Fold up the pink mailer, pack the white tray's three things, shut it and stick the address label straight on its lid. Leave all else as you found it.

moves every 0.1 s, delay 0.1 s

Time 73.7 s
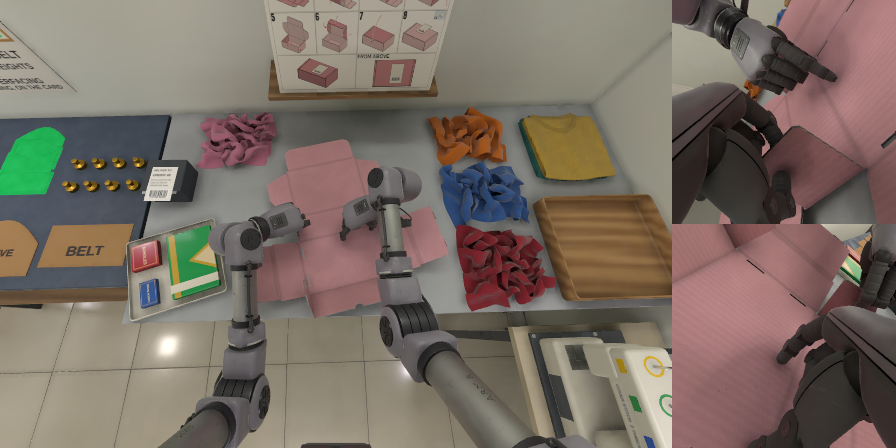C569 R515690317499600497404499473052t516499624i524588626m505544574r489540566l473538560e534639248 L472680321512588546406525476000t512465608i521453610m505455562r488457556l472460550e454652216 E500569

Rt501510501 L497508512
L498507518
Rt501511501i500499500 L499505520
Rt501512501i500499500 L501505520t505481490i499516486
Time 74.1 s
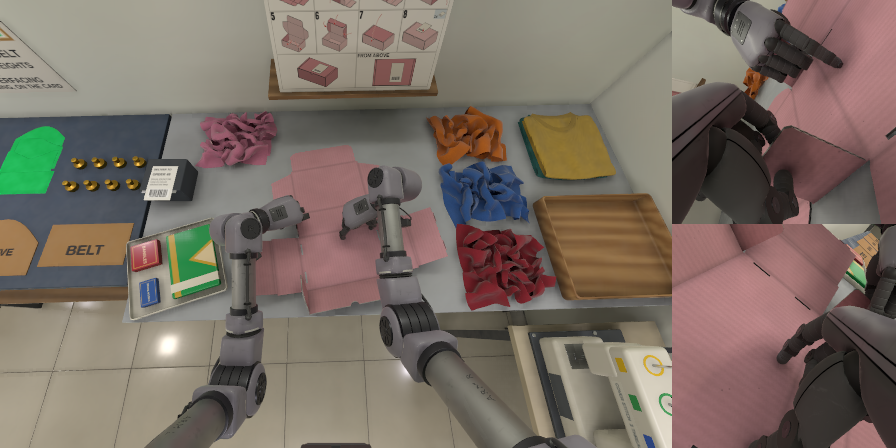C569 R515690317499600497404499474052t515499624i524588626m505544574r489540566l473538560e534638249 L471682328512588545406525477000t514466608i521453608m505455562r488457556l472460550e452651224 E500569

Ri500501500 L503506519
Rt501512501 L504506518
Rt502512501 L503506515
Rt502513501 L503506511
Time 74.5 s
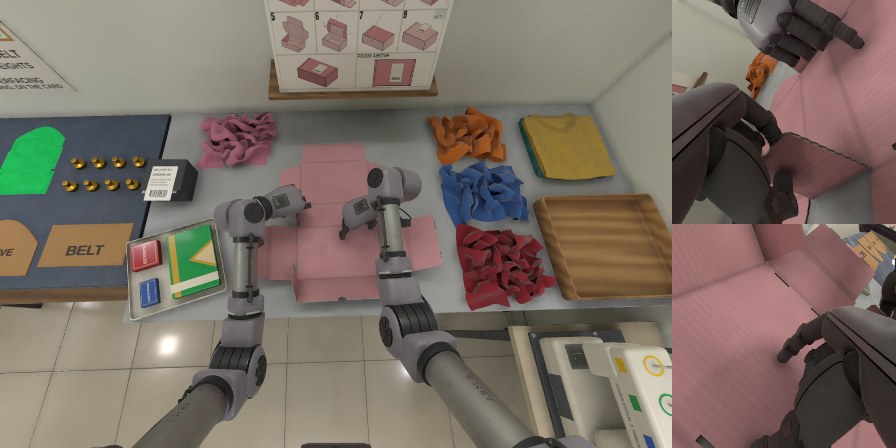C569 R515690317500600498404499474051t514501624i524590625m505544574r489540566l473538560e534638248 L473682336512588545406525477000t514466608i521453608m505455562r488457556l472460550e452649231 E500569

Rt503513501 L502506507
hold
Rt504513501 L501506500
Rt504513501
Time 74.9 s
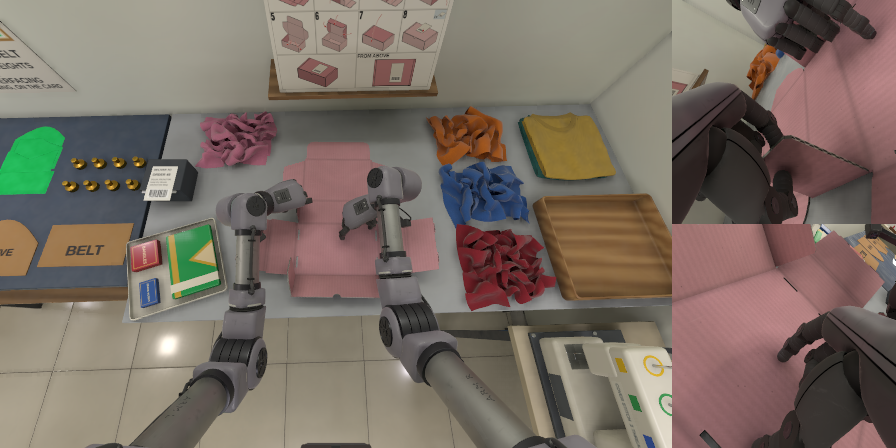C569 R515690317500600498404499474051t513501624i524591625m505544574r489540566l473538560e534638248 L473682338512588545406525477000t514466608i521453608m505455562r488457556l472460550e452648233 E500569

Rt505514501
Ri500498501 Lt504485493i499513489
R499509493497500504500 L498505498t501494498i499505497
R499504494t505515502 L495504497t500501500i500500501m500500501
R498499495497501504500t506515501 L493503496500499500500i500499500m500500501
R497495497498502504500i500500499 L492502496t500502500i500499500m500500501
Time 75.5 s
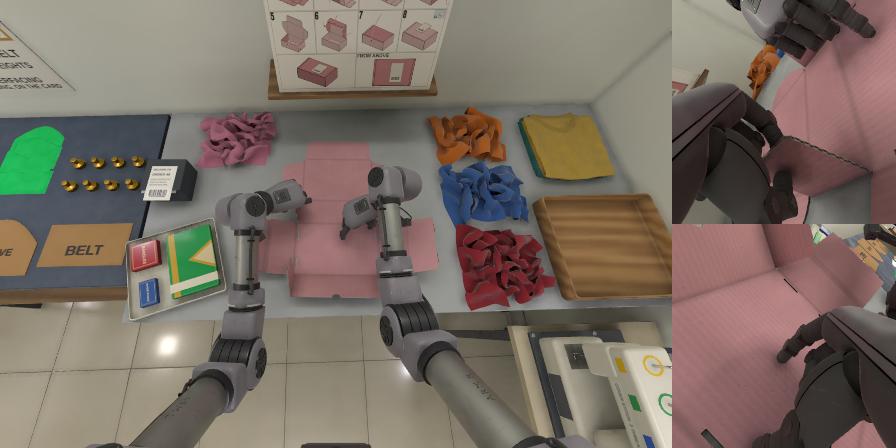C569 R515689317499600496404498473044t515507625i524589626m505544574r489540566l473538560e534638249 L472682338512588545406525477000t513466608i521453609m505455562r488457556l472460550e451649233 E500569

R497496498498501504500t502506500i500501499 L495500495i500499500m500500501
R498500498t498492500 L498498494t500503500i500498501m500500499
R498503496498500503500t496488499i500501500 L499496494t501506500i501493501m500501502r500501502l500501502
R497505494t497489499 L499496494t502496500i500498500m500502512r501503510l501503509
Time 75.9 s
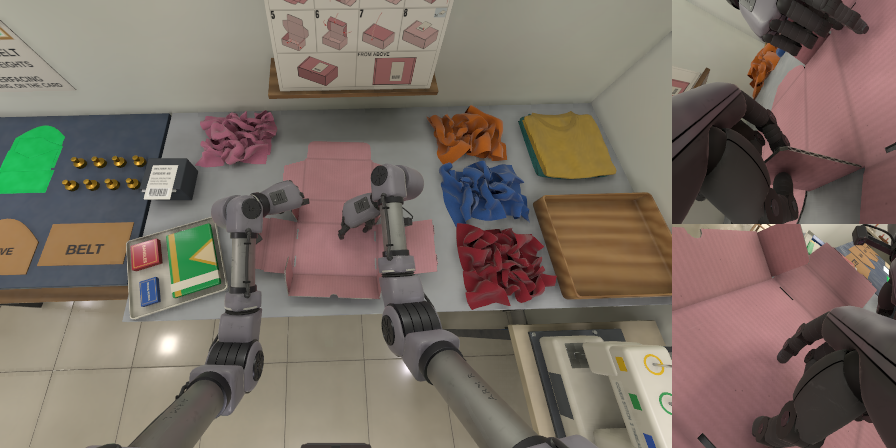C569 R514688316495600494403494475039t518512625i524589625m505544574r489540566l473538560e535639249 L471681336512588546406525476001t513469608i521451610m505454562r488457556l472460550e450649231 E500569

R498506494499500502500t498493499 L499498496t502493500i500501500l501502509
R500510493499500502500t499495500 L500499499t502495500
R501514491498500502500t500496500 Lt501495500
R501517489t500496500 Lt501498499i500502498
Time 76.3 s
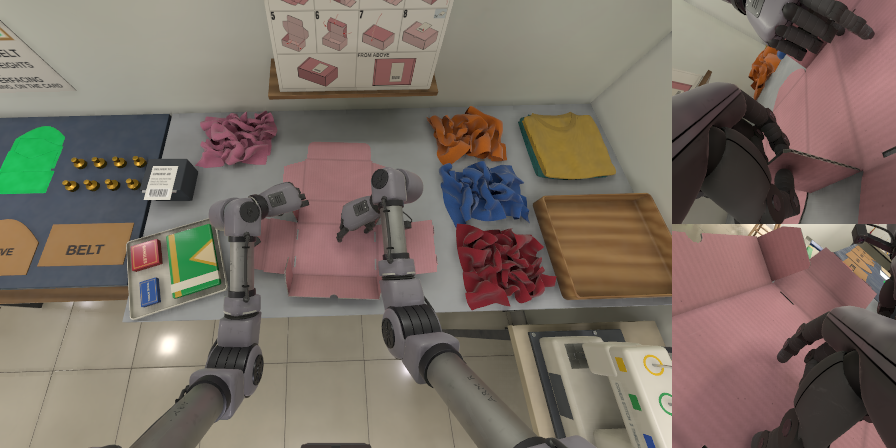C569 R513689314493600493404491475046t515505624i524590626m505544574r489540566l473538560e535640247 L470680335512588546406525476000t516465609i521450610m505457574r489460566l473462559e450649230 E500569

R501518489t501495500 Lt501491496i499508494m500500498r500500498l500500498
R502518490497500503500 Lt502485492i499514490m500500497r500500497
Rt503495501 Lt502483490i499516488m500500497l500500497
Lt503482490i499516488m500500497r500500497
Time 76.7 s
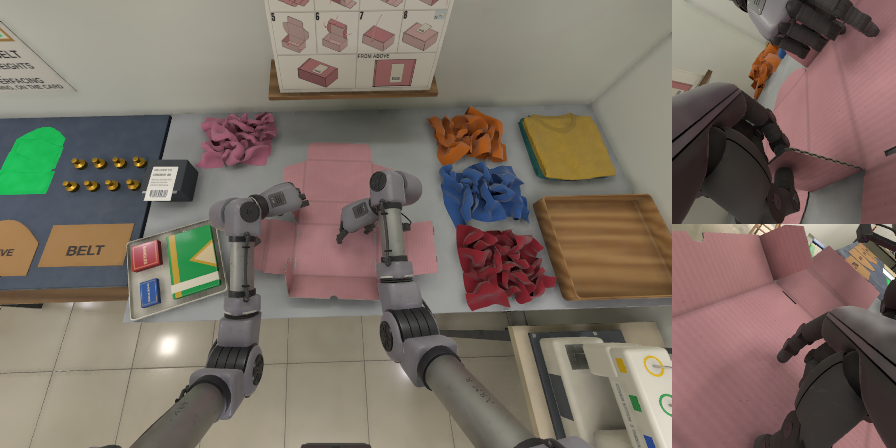C569 R512689313494600493403493475048t513504623i524590626m505544574r489540566l473538560e534640247 L470680335512588546406525476000t516464608i521451609m505456572r489460564l473462558e450650230 E500569

Rt504495501 Li499516487m500500497r500500497l500500498
Rt504494501 Lm500500497l500500498
Rt505494501 L501501497m500500497r500500497l500500498
L501500493499501500500
Rt505493500 L502499488499502500500m500500497r500499497l500499498
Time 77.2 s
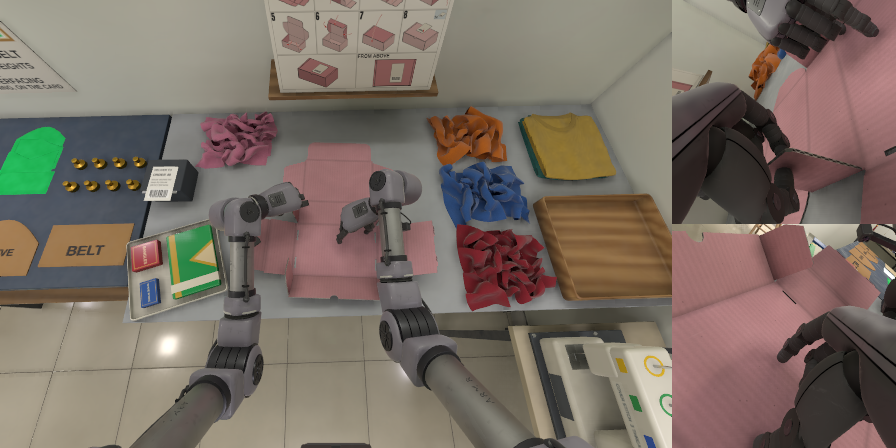C569 R512689313495600494403493475047t513504625i524590626m505544574r489540566l473538560e534640246 L470680335512588546406525476000t515463608i521451609m505456567r489460559l473462555e450650230 E500569

Rt505493500 L502498482
R503518490 L502497479m500500497r500499498l500499498
Rt504494500 L502498478
L502499479
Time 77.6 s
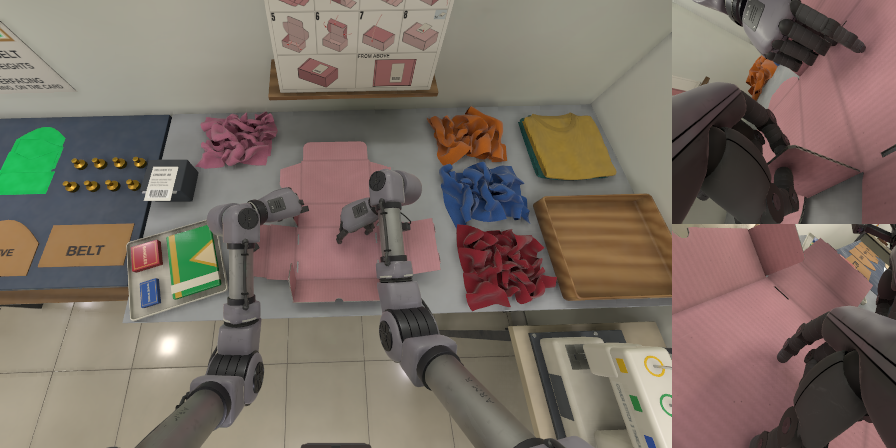C569 R512689313495600493403493475049t515502625i524590626m505544574r489540566l473538560e534640246 L471679328512588545406525478000t515463609i521451609m505456564r488459557l473461552e451651224 E500569

L502501481m500499499r500498499l500499499
L501503485
Rt501498500 L501504487
Rt500499500 L501505486
